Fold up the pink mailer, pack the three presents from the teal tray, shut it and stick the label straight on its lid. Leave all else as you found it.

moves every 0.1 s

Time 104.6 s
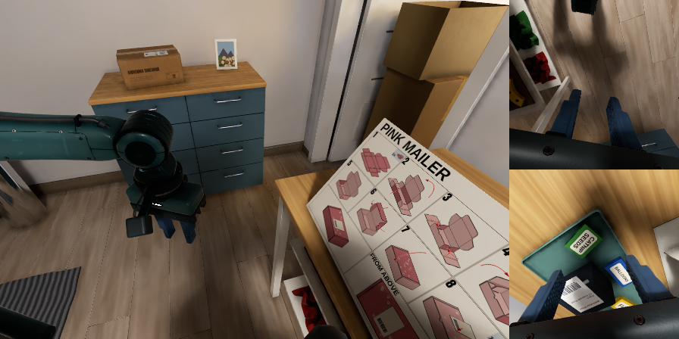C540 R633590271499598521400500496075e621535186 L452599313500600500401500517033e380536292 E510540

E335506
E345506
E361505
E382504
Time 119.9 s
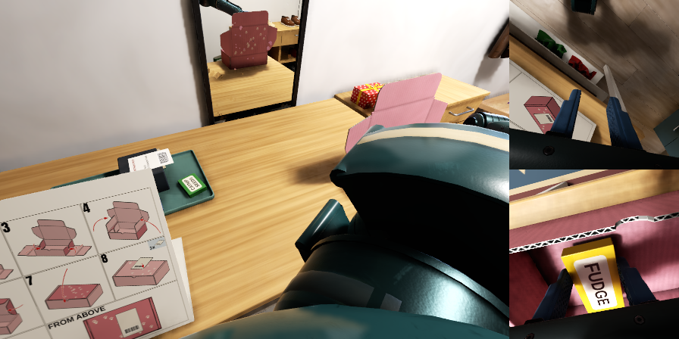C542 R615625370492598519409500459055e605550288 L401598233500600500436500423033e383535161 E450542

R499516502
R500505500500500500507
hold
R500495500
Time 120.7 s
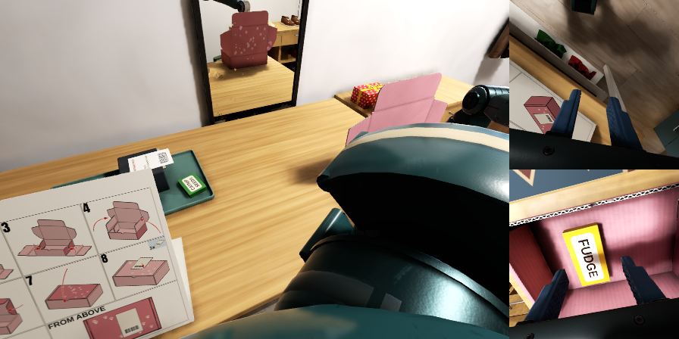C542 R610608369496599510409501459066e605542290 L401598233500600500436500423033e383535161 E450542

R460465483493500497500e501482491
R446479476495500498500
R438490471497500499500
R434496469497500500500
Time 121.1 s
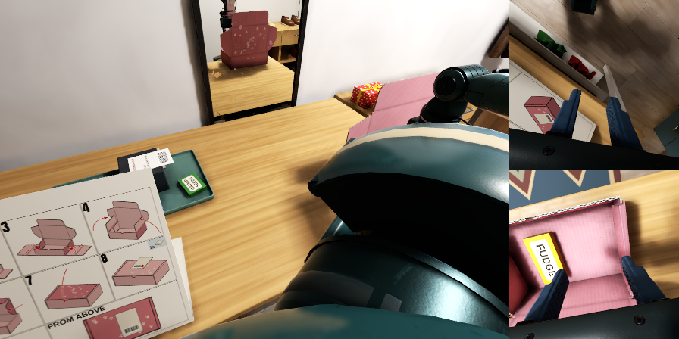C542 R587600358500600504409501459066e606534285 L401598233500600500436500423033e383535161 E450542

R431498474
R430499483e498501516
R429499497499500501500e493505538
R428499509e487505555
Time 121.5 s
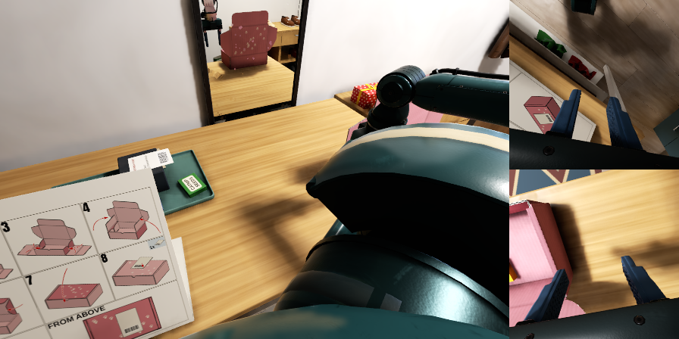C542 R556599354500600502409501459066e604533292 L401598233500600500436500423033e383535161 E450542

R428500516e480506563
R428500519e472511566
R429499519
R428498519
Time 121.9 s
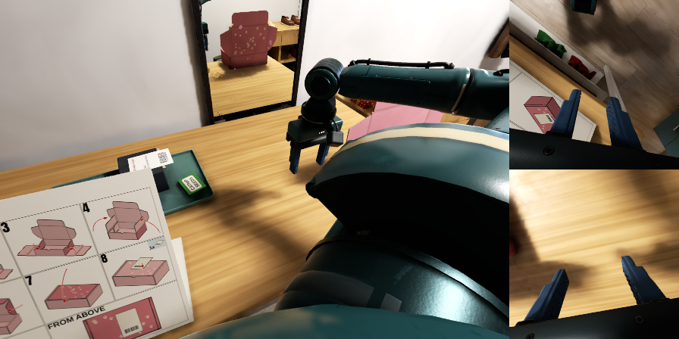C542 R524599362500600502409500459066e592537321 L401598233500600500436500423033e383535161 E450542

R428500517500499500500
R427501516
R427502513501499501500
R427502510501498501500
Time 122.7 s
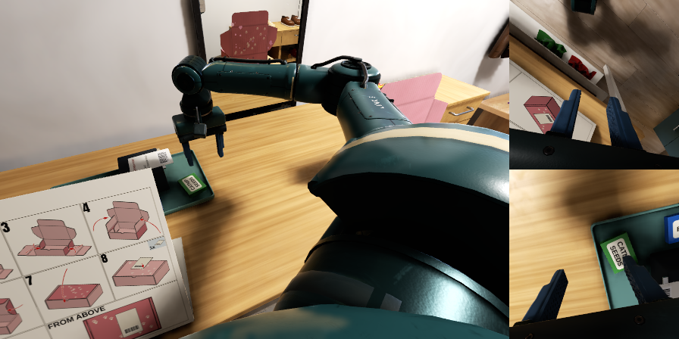C542 R461601370499600502410500456073e538546353 L401598233500600500436500423033e383535161 E450542

R439504488
R445505480500499501518
R448506476500499500500
R449506474500498500519e451501490
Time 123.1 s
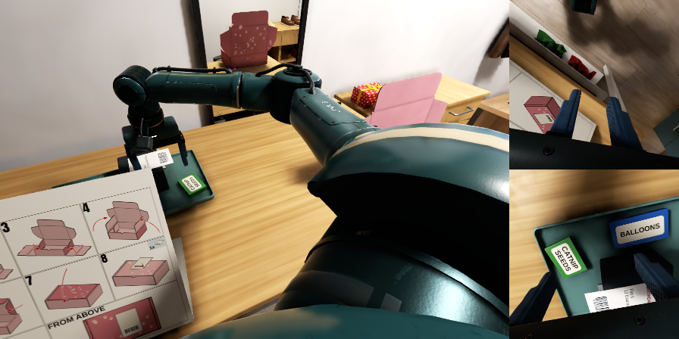C542 R436603361500600502411501454100e514548352 L401598233500600500436500423033e383535161 E450542

R449505473e450501486
R452504474500499500500e455500483
R472504484
R491501495
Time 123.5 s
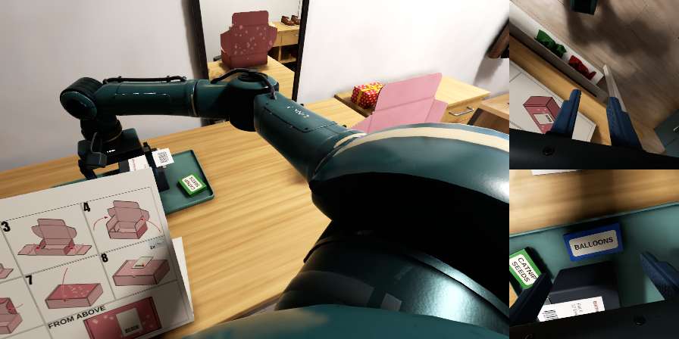C542 R420605352500600502412501453110e495548346 L401598233500600500436500423033e383535161 E450542

R500500501
hold
hold
hold
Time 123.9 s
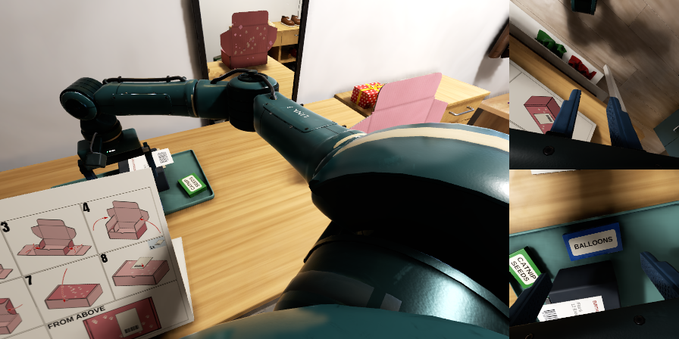C542 R420605352500600502412501453110e495548346 L401598233500600500436500423033e383535161 E450542

R502520497501500502500
R503538494502500502500
R502540495502500501500
R500533497
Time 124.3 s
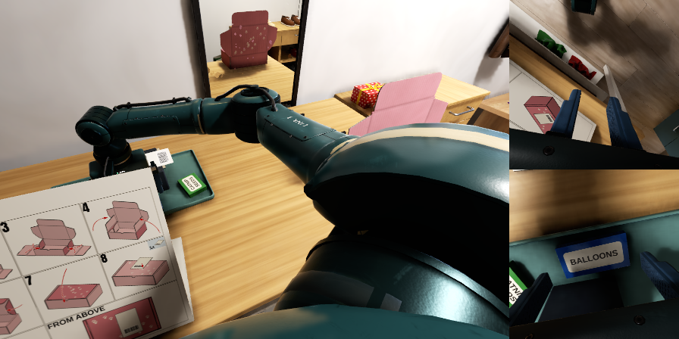C542 R421619350498600504412500453110e497554345 L401598233500600500436500423033e383535161 E450542

R500529499500500501500
R500525501
R500514501
R500504500
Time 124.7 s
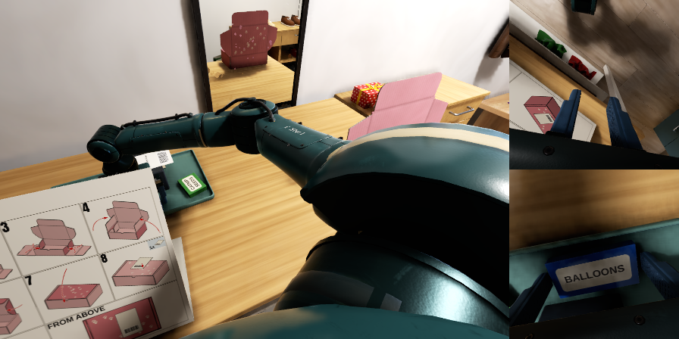C542 R421627350497600504412499453110e496560344 L401598233500600500436500423033e383535161 E450542

R499500500
R500500500501500500489
R500500500
R500500500500500500500
hold
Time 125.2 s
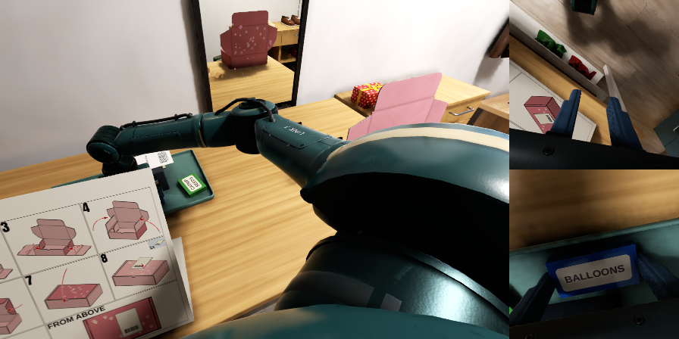C542 R421627350497600505412500453100e496560344 L401598233500600500436500423033e383535161 E450542

hold
R500500500500500500490
hold
hold
hold
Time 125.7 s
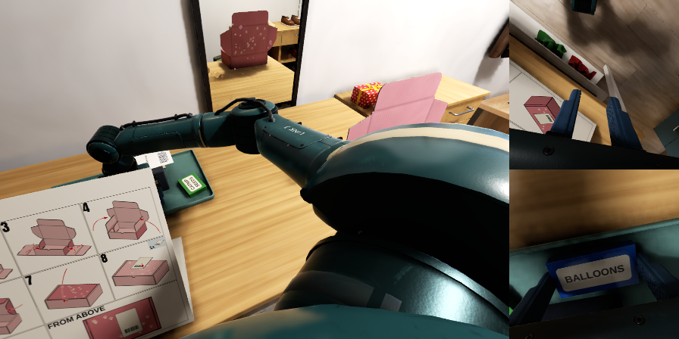C542 R421627350497600505412500453098e496560344 L401598233500600500436500423033e383535161 E450542

R501478502499500500500
R504457504e505478508
R510448509499501499500e510472510
R518452514498503498500
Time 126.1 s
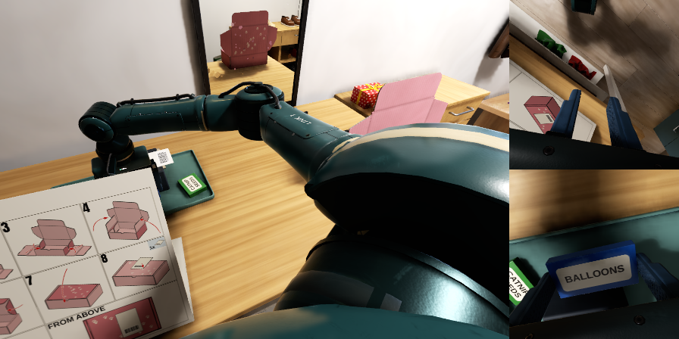C542 R423613352497600504412499453098e499552347 L401598233500600500436500423033e383535161 E450542

R532465521498508499500
R545479526499511500500
R555488529500514500500
R560493529500515500500
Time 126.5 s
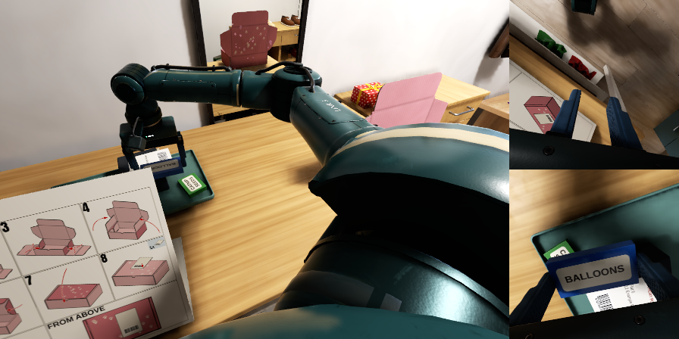C542 R441601363498600503405499468098e517547352 L401598233500600500436500423033e383535161 E450542

R564496523500516499500e558493504
R565497515500517499500
R566497505500518500500
R569499497499519500500
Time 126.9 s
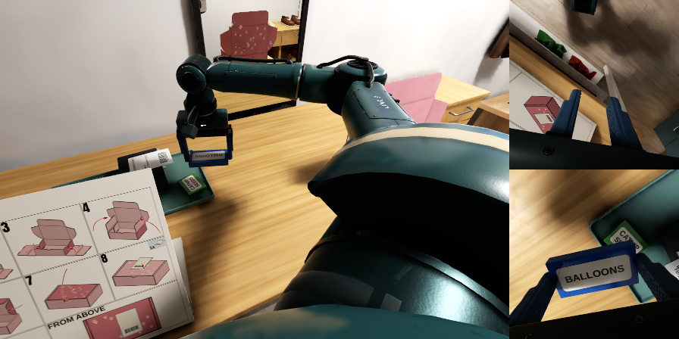C542 R470600370499600503400499493098e544545352 L401598233500600500436500423033e383535161 E450542

R569498493499519500500
R569498492499519499500
R570499490498520499500
R569500488498520500500
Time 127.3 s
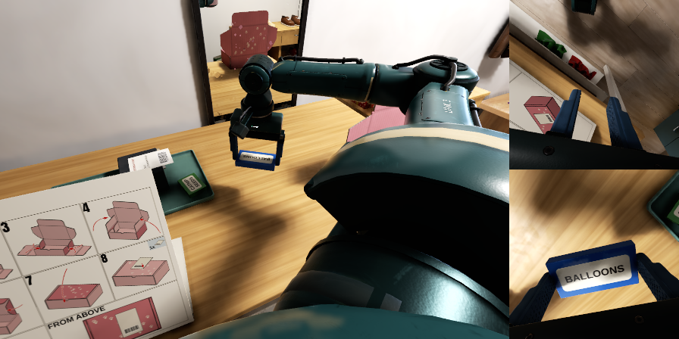C542 R501599367500600502403499523098e572542341 L401598233500600500436500423033e383535161 E450542

R567500486499519500500
R567500483499519499500e547488451
R567501481500520499500e542490445
R568502480500520500500e537488439
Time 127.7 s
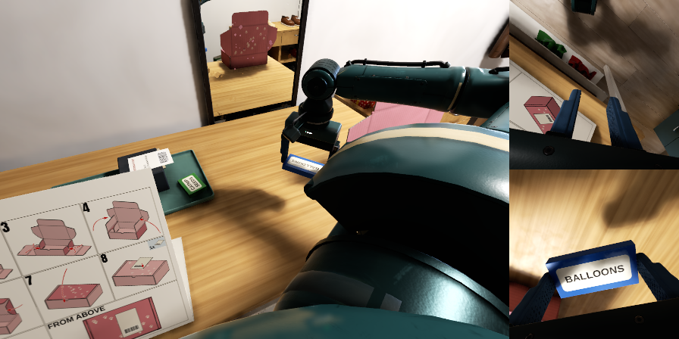C542 R531599359500600502414499551098e594536318 L401598233500600500436500423033e383535161 E450542

R568501480499519500500e529489439
R567501482499519499500e522492441
R563502490500519499500e514494450
R561503499501518499500e507496463
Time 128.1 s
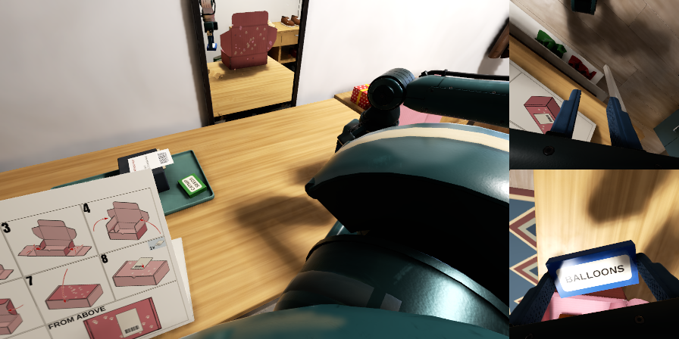C542 R560600352501600501432500574098e604532293 L401598233500600500436500423033e383535161 E450542

R559503511501516498500e503498480
R556503520501515497500e501500494
R555503524501515497500e500501502
R551504523502514497500e499502508
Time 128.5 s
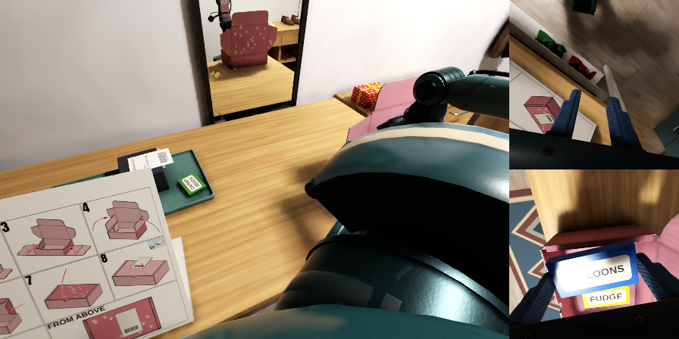C542 R586601359504600502452500588098e605532288 L401598233500600500436500423033e383535161 E450542

R531502515501508498500
R509500506
R499500502501500499500
R499500501
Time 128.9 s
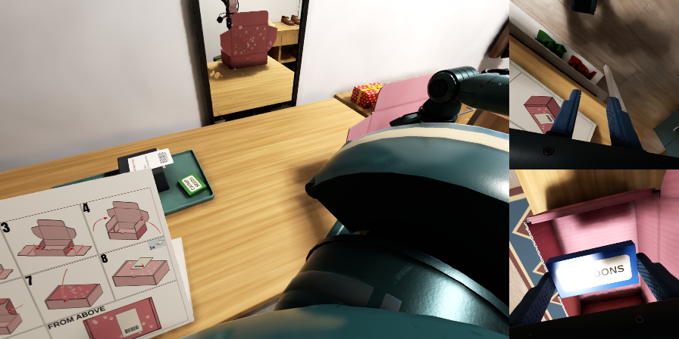C542 R594602363506600503459500591098e605532289 L401598233500600500436500423033e383535161 E450542

hold
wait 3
R499500501
hold
hold
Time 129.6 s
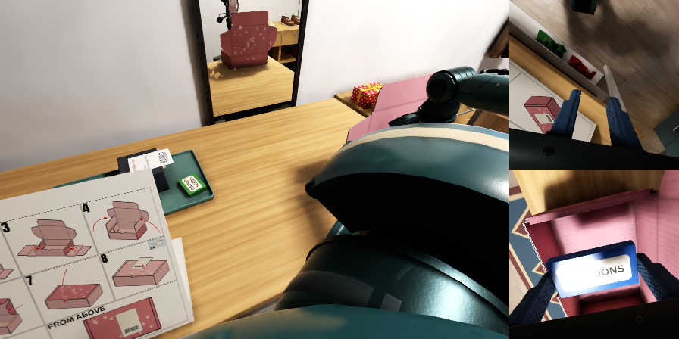C542 R593602363506600503459500591098e605532289 L401598233500600500436500423033e383535161 E450542

hold
R505518505499501501500
R509536509
R508542509499500501500
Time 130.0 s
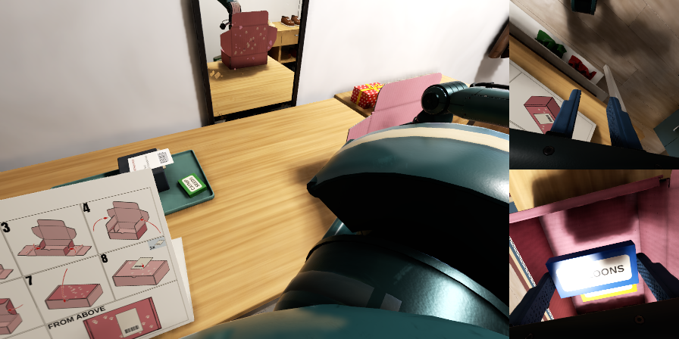C543 R596613365505600502460501591098e604535293 L401598233500600500436500423033e383535160 E450542

R505540505e498515512
R503537502
R502531501501500500510
R501518501
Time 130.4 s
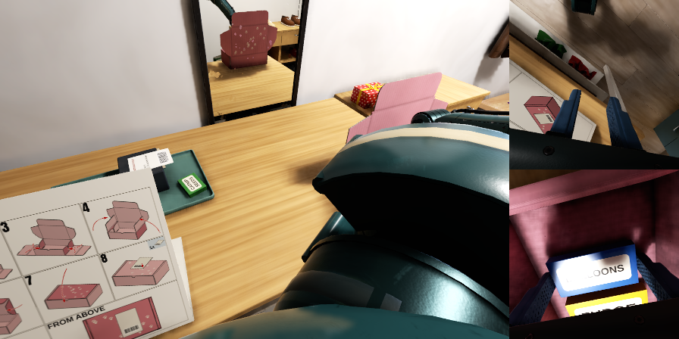C542 R597627367505600502459500591104e603540298 L401598233500600500436500423033e383535160 E450542

R500505500500500500508
R500500499
R500496500
R499477499
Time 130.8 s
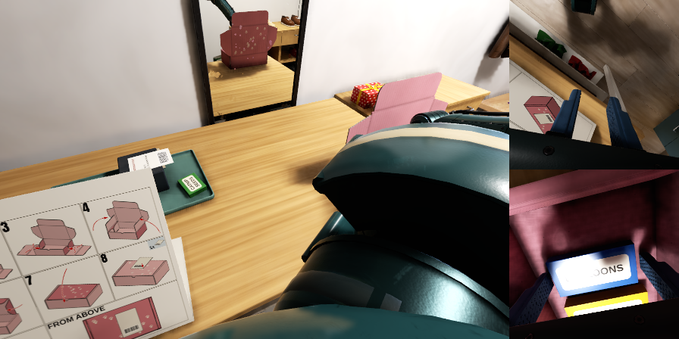C542 R597626367505600502459500591107e603540298 L401598233500600500436500423033e383535160 E450542

R497457497500500501497
R490449491500498501500e504486481
R481451485499496502491e504488478
R468461478498491502500e503488479
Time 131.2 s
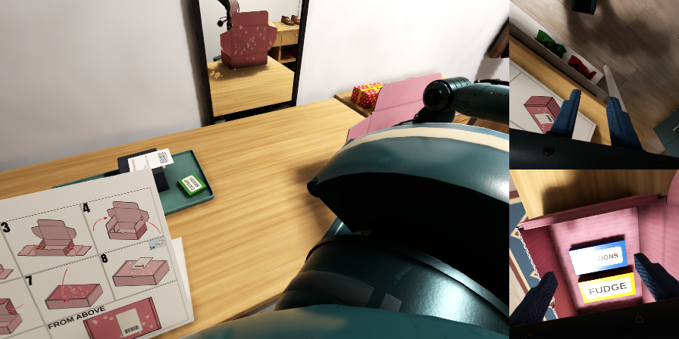C542 R591605362502600502456500590095e605534291 L401598233500600500436500423033e383535161 E450542

R455473472498486501500e502489482
R444484471499482501500e500492491
R438492476500480501500e499498503
R435497489500478500500e496502524
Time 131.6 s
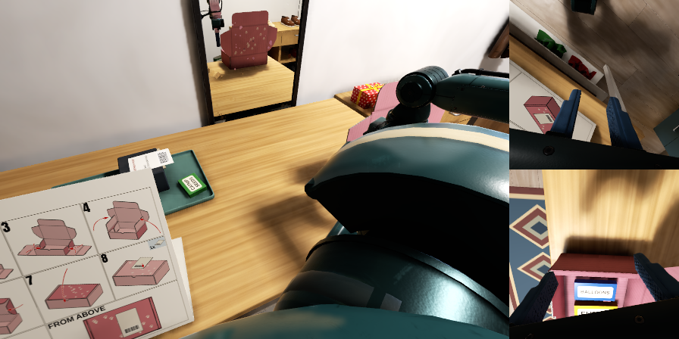C542 R566599351502600502433500574095e605531287 L401598233500600500436500423033e383535161 E450542

R434499502500477500500e492504542
R434501512499476500500e485507556
R434501519500476501500e476509563
R433501523500477501500e471512563
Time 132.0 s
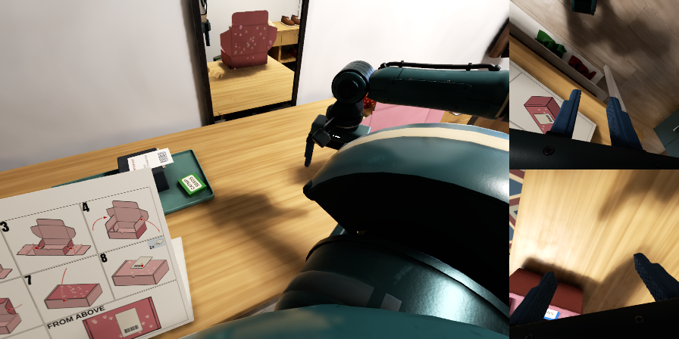C542 R537598358501600502411500545095e599533309 L401598233500600500436500423033e383535161 E450542

R434500523501477500500e462514562
R433500522501476500500
R434501520501476501494
R434502515502475501500
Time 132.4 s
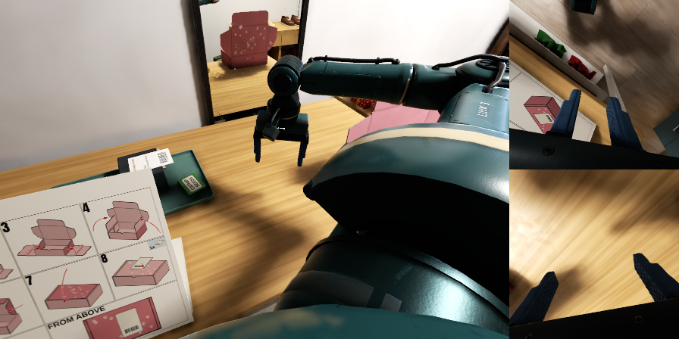C542 R508599367500600503401500510090e580540335 L401598233500600500436500423033e383535161 E450542

R436504510503475501489
R436504506504474501500
R436505504504473502493
R437505503504474502500e448506520
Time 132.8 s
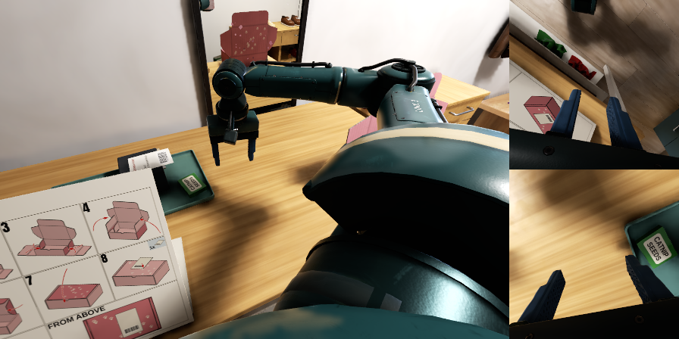C542 R479601369497600507404499471076e557545348 L401598233500600500436500423033e383535161 E450542

R437505503504474502494
R436505503504473502500
R440505502504475501500
R463503502503485501500
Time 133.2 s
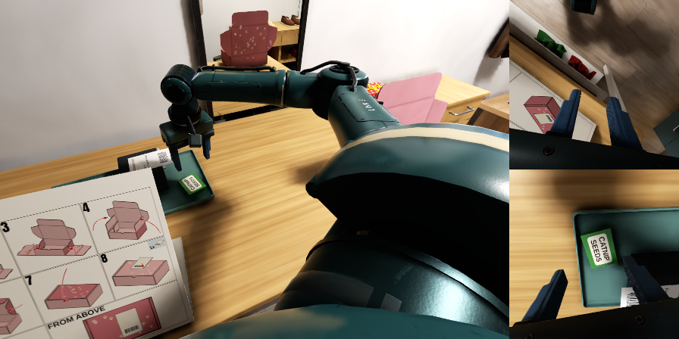C542 R453603370492599510422500438070e534548353 L401598233500600500436500423033e383535161 E450542

R488501501
hold
hold
hold
hold
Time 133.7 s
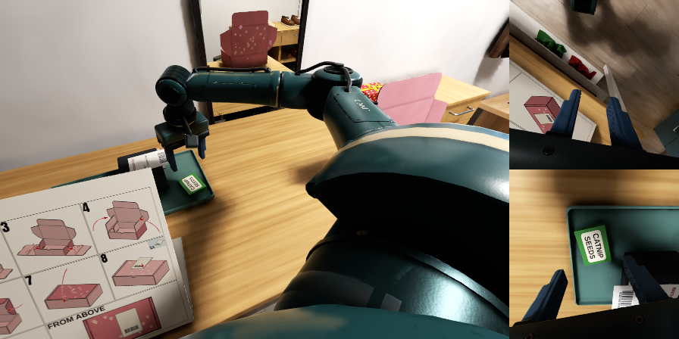C542 R452603370491599511423500437070e531548353 L401598233500600500436500423033e383535161 E450542

hold
R501500500
R501500500
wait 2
R494520507500500500494
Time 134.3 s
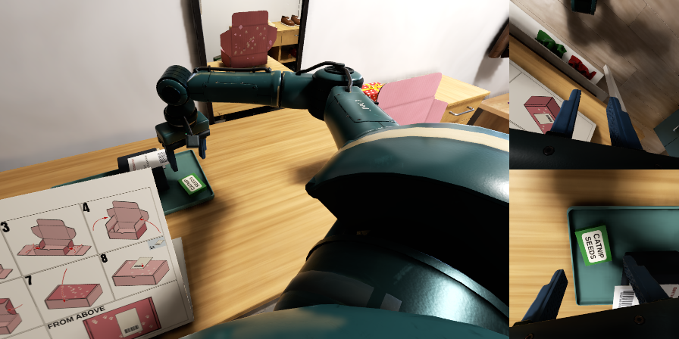C542 R453603370491599511423500437070e532548353 L401598233500600500436500423033e383535161 E450542

R488539513500500500492
R488542513
R492536509
R495532506e490509498
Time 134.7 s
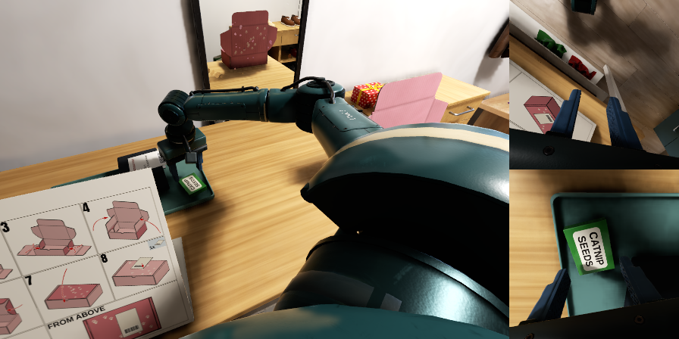C542 R448620375491599510423500437062e525555352 L401598233500600500436500423033e383535161 E450542

R497527504
R498516502
hold
hold
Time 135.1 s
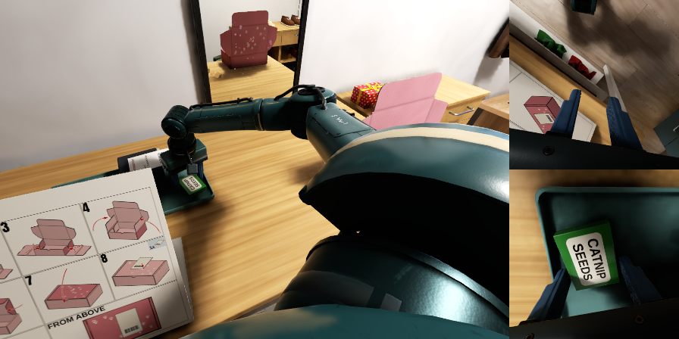C542 R447628376491599511423500437062e523557352 L401598233500600500436500423033e383535161 E450542

R500499500500500500492
R500500500
hold
R500500500500500500497
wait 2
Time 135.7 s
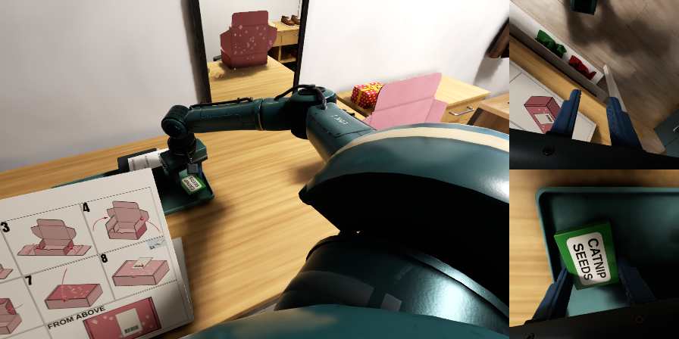C542 R447627376491599511423500437054e523557352 L401598233500600500436500423033e383535161 E450542

R500500500500500500490
hold
hold
hold
R506478498
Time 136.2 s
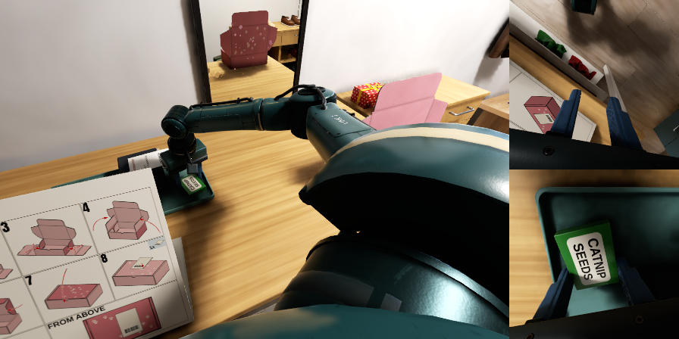C542 R447627376491599511423500437053e523557352 L401598233500600500436500423033e383535161 E450542

R514457495
R524448494
R534453493499501499500
R548464492498503498500
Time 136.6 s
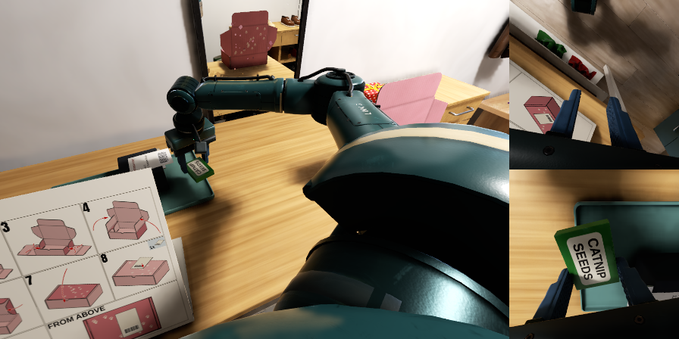C542 R457608374491599511422500437053e536549353 L401598233500600500436500423033e383535161 E450542

R560477491497504498500
R568486491496505498500
R573492491496506497500
R575495490496507497500
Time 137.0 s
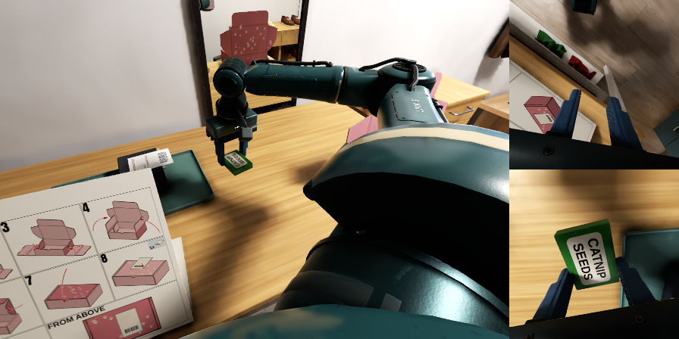C542 R486600370494600507418499443053e561544347 L401598233500600500436500423033e383535161 E450542

R575495488496507497500
R573496485497506497500
R572499482498505498500e553487452
R572500479498504499500
